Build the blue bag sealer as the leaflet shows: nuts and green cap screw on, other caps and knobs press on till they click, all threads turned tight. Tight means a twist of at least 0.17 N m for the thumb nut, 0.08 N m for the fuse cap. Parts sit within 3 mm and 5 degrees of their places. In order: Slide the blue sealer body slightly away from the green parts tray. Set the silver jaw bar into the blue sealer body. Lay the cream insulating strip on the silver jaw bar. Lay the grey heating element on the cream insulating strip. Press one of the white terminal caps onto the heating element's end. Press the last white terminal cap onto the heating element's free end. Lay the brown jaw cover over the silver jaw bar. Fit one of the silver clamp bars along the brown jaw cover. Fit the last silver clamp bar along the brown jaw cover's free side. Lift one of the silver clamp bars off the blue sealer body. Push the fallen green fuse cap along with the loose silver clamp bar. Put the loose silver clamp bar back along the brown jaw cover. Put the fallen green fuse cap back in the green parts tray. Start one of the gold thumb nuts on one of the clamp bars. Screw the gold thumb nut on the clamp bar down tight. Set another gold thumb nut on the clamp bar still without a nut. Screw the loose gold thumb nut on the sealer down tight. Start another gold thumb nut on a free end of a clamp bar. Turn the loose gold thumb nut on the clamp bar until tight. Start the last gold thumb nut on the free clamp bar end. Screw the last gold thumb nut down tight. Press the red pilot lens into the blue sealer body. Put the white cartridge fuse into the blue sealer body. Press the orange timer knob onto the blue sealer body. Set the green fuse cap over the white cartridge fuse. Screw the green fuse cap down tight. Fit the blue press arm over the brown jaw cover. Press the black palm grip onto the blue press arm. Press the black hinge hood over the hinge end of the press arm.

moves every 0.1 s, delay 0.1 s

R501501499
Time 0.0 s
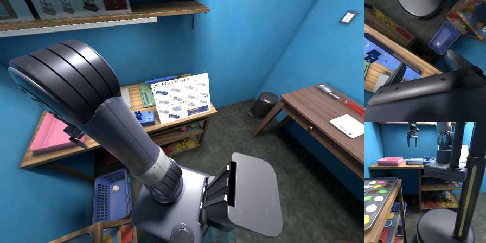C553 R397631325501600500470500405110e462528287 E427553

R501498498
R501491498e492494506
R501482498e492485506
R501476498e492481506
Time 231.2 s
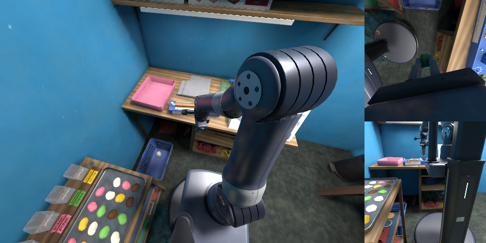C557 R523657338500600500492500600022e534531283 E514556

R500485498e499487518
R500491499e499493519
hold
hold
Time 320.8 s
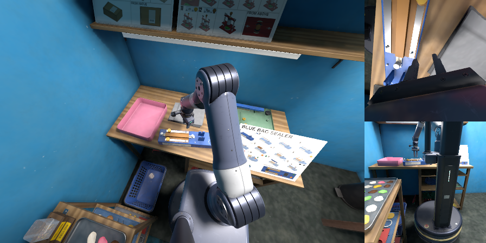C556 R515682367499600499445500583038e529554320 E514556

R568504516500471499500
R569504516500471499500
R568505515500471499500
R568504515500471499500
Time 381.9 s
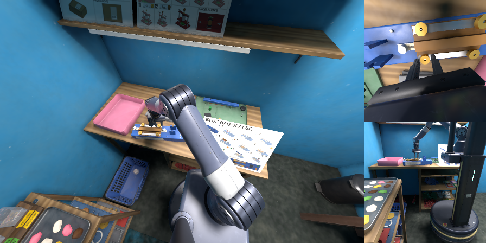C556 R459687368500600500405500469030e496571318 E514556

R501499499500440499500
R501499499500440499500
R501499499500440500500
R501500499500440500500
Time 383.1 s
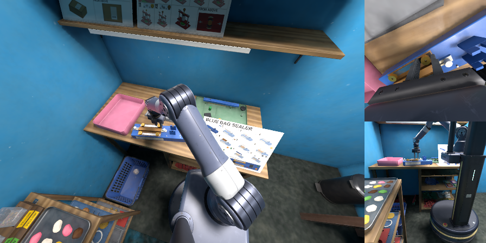C556 R459687368500600500599500488030e496571318 E514556

R501499499500445499500
R501499499500465500500
hold
R501499500500498500500
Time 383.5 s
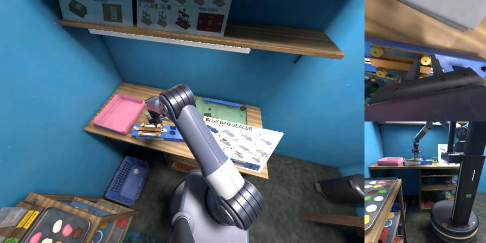C556 R459687368500600500592500540030e496571318 E514556

hold
hold
R501499499500525500470
R501499499500550500500
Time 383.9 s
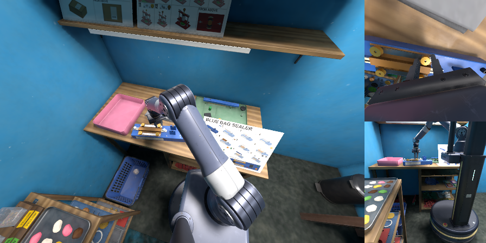C556 R459687368500600500596500527027e496571318 E514556

R501499499500560500500
R500499499500560501500
R500499499500561501500
R499499499500560500500
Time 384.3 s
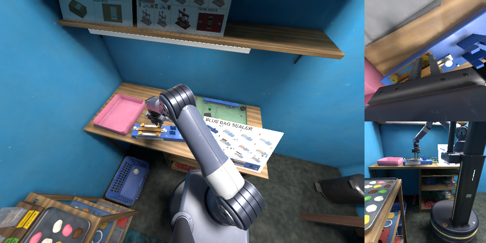C556 R460687368500600500581499442022e496571318 E514556

R499499499500561500500
R499499499500560501500
R499499500500560501500
R498499500500560501500
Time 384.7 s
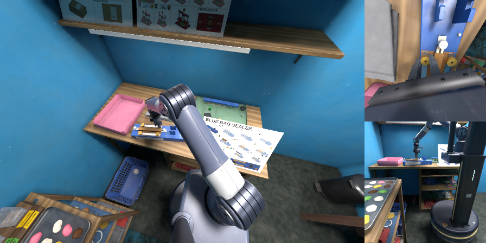C556 R460687368501600499505499400022e496571318 E514556

R498499500500560501500
R498499501501561501500
R498499501501560501500
R499499501501560501500
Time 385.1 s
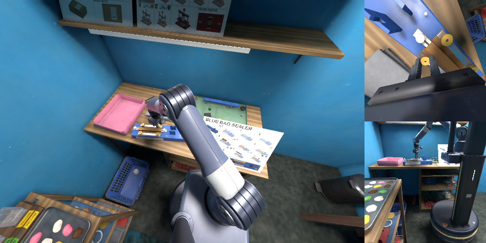C556 R460687368501600499425500434022e496571318 E514556

R499499502501560501500
R499499502501560501500
R499499502501561501500
R500499502501561501500
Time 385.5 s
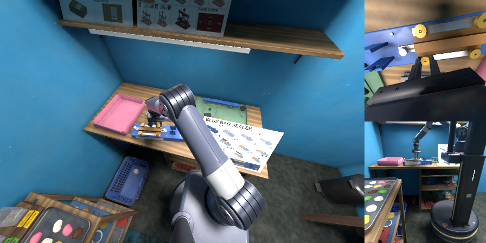C556 R459687367500600499401501517022e496571318 E514556

R500499502501561501500
R500499502501560501500
R501499502501560500500
R501499502501561500500
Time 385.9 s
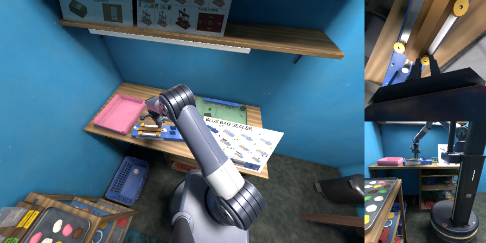C556 R459687368500600499451501587022e496571318 E514556

R501499501501561500500
R501499501501560500500
R502499501501560500500
R502499500501557500500
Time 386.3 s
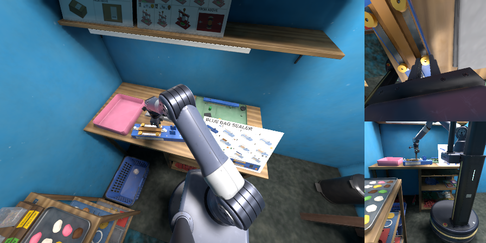C556 R459687368500600500539500592022e496571318 E514556

R502498500501535500500
R501498500500513500500
hold
hold
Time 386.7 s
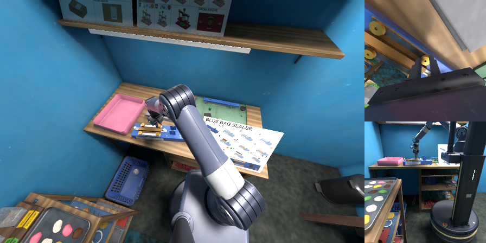C556 R459687368500600500566500575022e496571318 E514556

R501498499501474500510
R501498499501449500508
R501499499500440500500
R501500499500440499500
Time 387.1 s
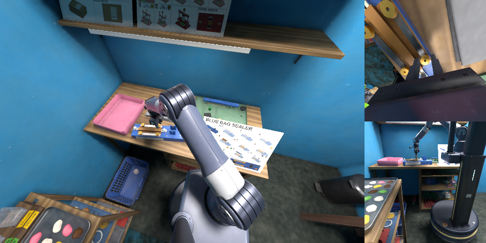C556 R459687368500600500513500599030e496571318 E514556

R501500499500439500500
R500499499500439500500
R501499500500441500500
R501499499501440500500
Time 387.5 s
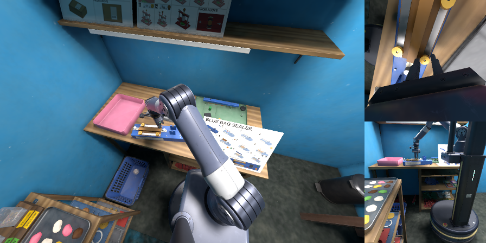C556 R459687368500600500430500572030e496571318 E514556

R501499499501440500500
R500499499500440499500
R500499499500439499500
R501499499500439500500
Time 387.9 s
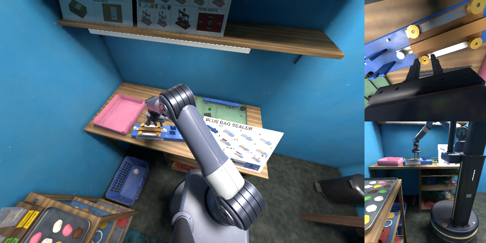C556 R459687368500600500400500490030e496571318 E514556

R501499499500440500500
R501499500500440500500
R501499499500440500500
R501499499501439500500
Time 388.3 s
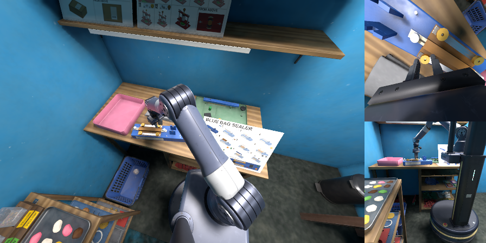C556 R459687368500600499445499416030e497571318 E514556

R501499499501440500500
R500499499500440500500
R500499499500440499500
R501500500501440500500
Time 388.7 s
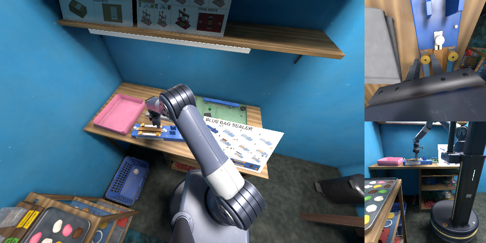C556 R459687368500600499531499405030e496571318 E514556

R501500499501440500500
R501499499500440500500
R500498499500440500500
R501499500501440500500
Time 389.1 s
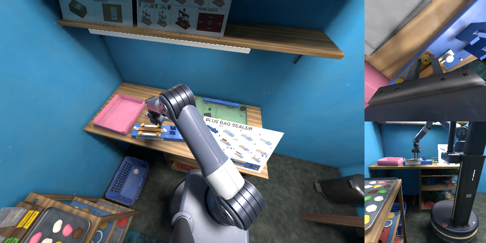C556 R459687368500600499594500465030e496571318 E514556

R501499499501440500500
R501499499500443500500
R501499499500464500500
hold
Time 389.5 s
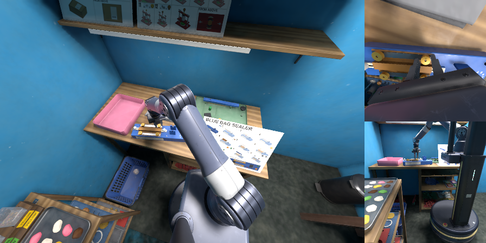C556 R459687368500600500592500538030e497571318 E514556

R501499499501498500500
hold
R500499499500500500500
hold
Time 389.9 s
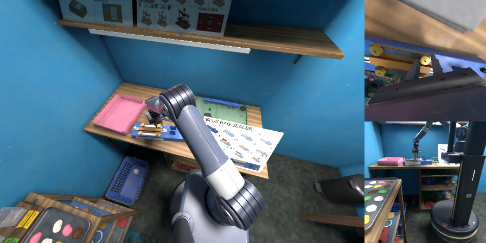C556 R459687368500600500592500540030e496571318 E514556

hold
R501499500500525500470
R501499500500550500500
R501499499500559500500
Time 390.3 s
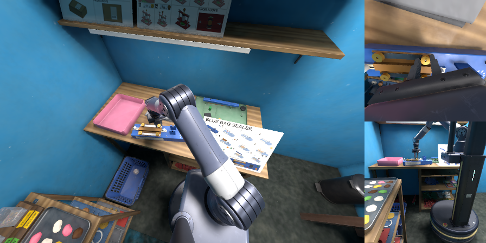C556 R459687368500600500600500505023e496571318 E514556

R500499498500560501500
R500499498500561501500
R499499499500560501500
R499499499500560501500
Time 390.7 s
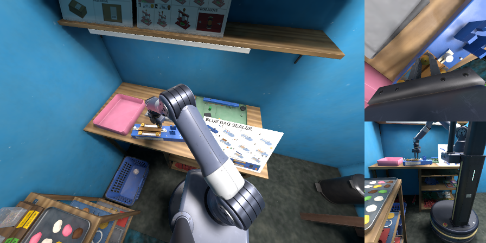C556 R460687368501600500566500425022e496571318 E514556

R499499499500560501500
R498499499500560501500
R498499500500560501500
R498499500500560501500
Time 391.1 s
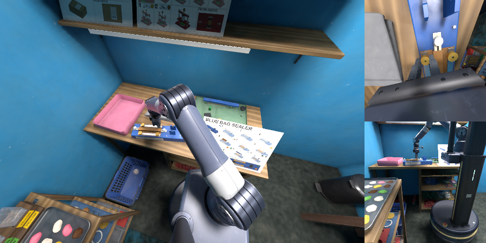C556 R460687368501600499483500401022e496571318 E514556

R498499501500560501500
R498499501501560501500
R498499501501561501500
R499499502501560501500
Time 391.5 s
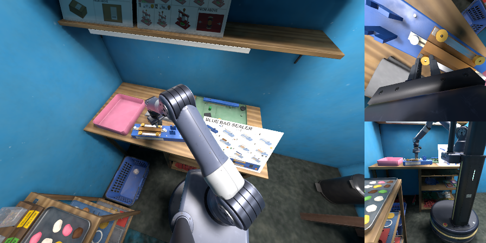C556 R460687367501600499412500452022e496571318 E514556

R499499502501560501500
R499499502501560501500
R500499502501560501500
R500499502501560501500
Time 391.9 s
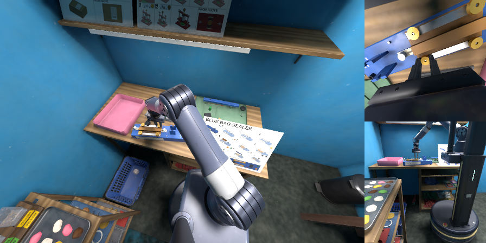C556 R459687367500600499408501538022e496571318 E514556

R500499502501560500500
R501499502501561500500
R501499502501560500500
R501499501501560500500
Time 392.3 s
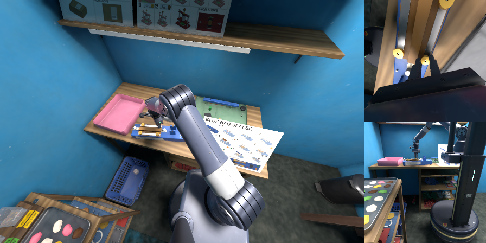C556 R459687368500600499472501596022e496571318 E514556

R502499501501560500500
R502499501501560500500
R502499500501556500500
R502499500500535500500
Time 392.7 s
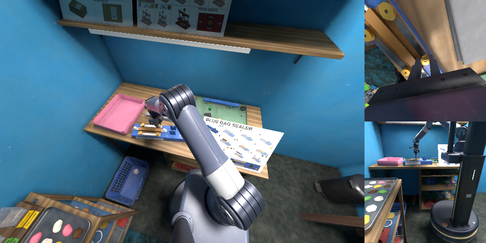C556 R459687368500600500556500583022e497571318 E514556

R502499499500513500500
hold
hold
R501499499500475499510
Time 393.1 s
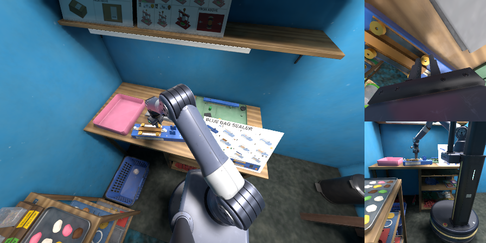C556 R459687368500600500565500576022e497571318 E514556

R501499499501450499508
R501499499501440500500
R501499499500440500500
R501499500500440500500
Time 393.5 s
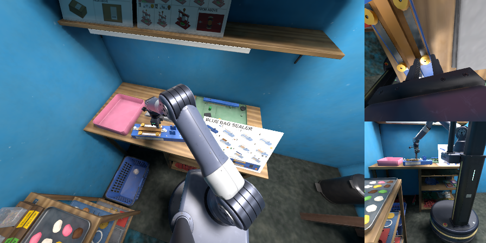C556 R459687368500600500491500600030e496571318 E514556

R501499500500439500500
R501499499500440500500
R501499499500440500500
R501499499501440500500
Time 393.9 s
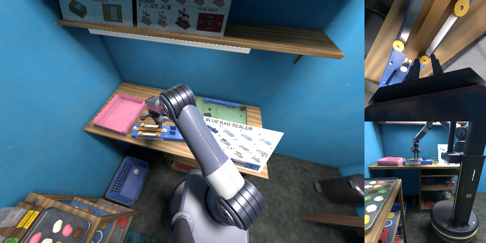C556 R459687368500600500416500554030e497571318 E514556

R500499499501440500500
R500499499501440499500
R501499499500440499500
R501499499500440500500
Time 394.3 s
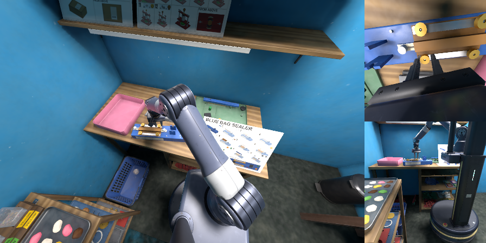C556 R459687368500600500405500469030e496571318 E514556

R501499499500439500500
R501499499500440500500
R500499500501440500500
R501499500501440500500
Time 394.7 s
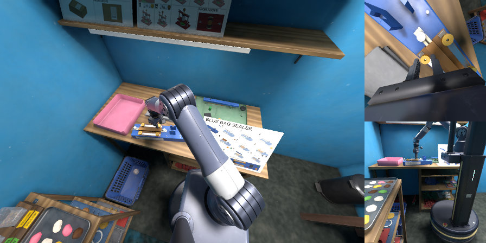C556 R459687368500600500465500406030e497571318 E514556

R501499499500440499500
R501499499500440499500
R500500499501439500500
R501500499501440500500
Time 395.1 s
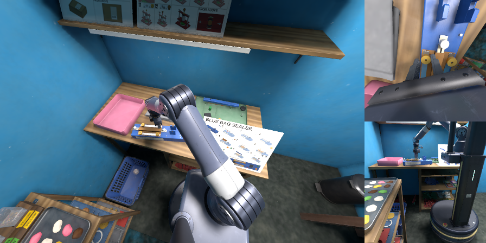C556 R459687368500600500552500414030e496571318 E514556

R501499499500440500500
R500499499500440500500
R500499499500440500500
R501499499501440500500
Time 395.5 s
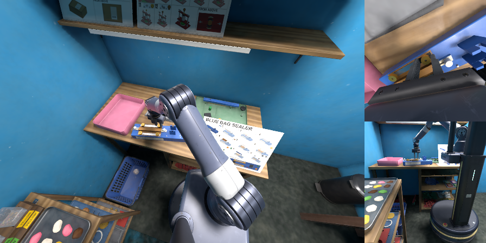C556 R459687368500600500599500487030e496571318 E514556

R501499500501444500500
R501499499500464500500
hold
R501499499500498500500
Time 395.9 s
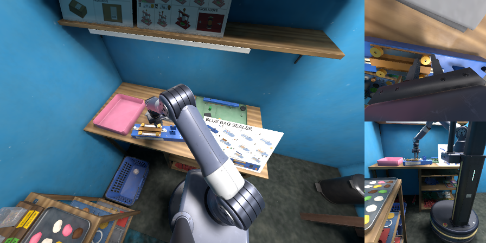C556 R459687368500600500592500540030e496571318 E514556

hold
R501499500500504500470
R500499500500525500500
R500499499500547500500
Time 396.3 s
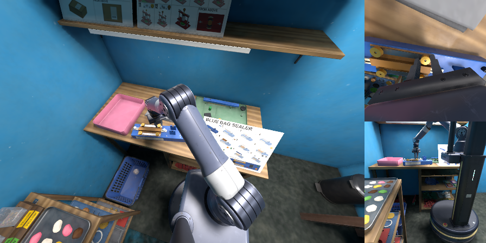C556 R459687368500600500597500525024e496571318 E514556

R501499498500556500500
R500499498500559500500
R500499498500559501500
R499499499500560501500
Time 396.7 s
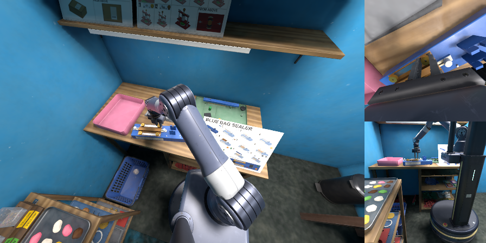C556 R460687368500600500583500444022e496571318 E514556

R499499499500560501500
R499499499500559501500
R498499499500559501500
R498499500500559501500
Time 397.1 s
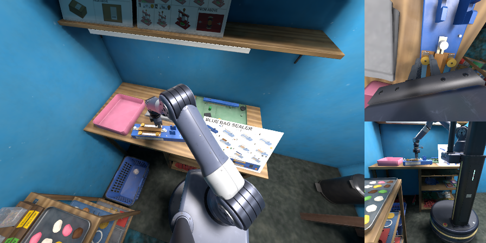C556 R460687368501600500509500400022e496571318 E514556

R498499500500559501500
R498499501500560501500
R498499501500560501500
R498499501501559501500
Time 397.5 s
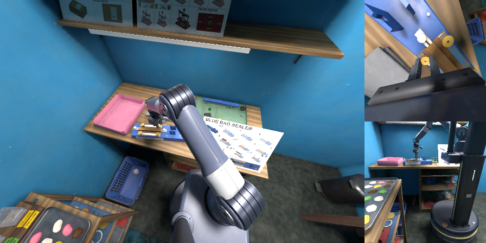C556 R460687368501600499429500430022e496571318 E514556

R498499502501559501500
R499499502501559501500
R499499502501559501500
R499499502501560501500
